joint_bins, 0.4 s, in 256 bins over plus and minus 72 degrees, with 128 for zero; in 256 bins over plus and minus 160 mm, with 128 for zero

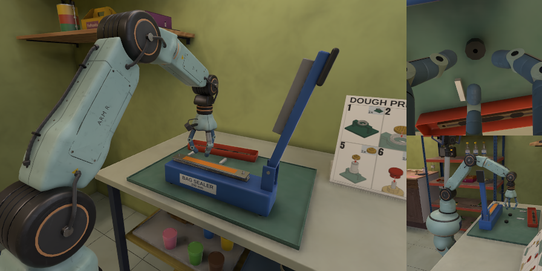R joints 19 27 85 2 64 -52, 510 -176 89, -1 0 -100, 85 52 -1, 43, tips 0 -30 147, 25 15 146, -26 15 146. Torso joints 298. Base. Camera -266 -315 423, 93 17 -33, 18 -98 1

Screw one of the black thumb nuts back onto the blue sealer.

128 132 131 129 120 112 78 128 128 128 128 128 128 128 128 128 128 128 128 128
